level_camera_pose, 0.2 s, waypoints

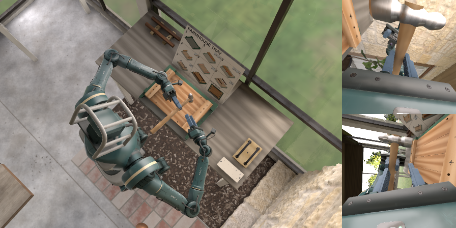R 3 1577 433, -41 7 91, 37 92 10, 46. L -48 1562 488, 51 -4 -86, -3 -100 3, 23. Base. Camera 1744, -6 96 28, 100 6 0
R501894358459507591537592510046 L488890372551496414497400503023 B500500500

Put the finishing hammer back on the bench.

R499892363463502593514599503046 L488890372550495414496400503001
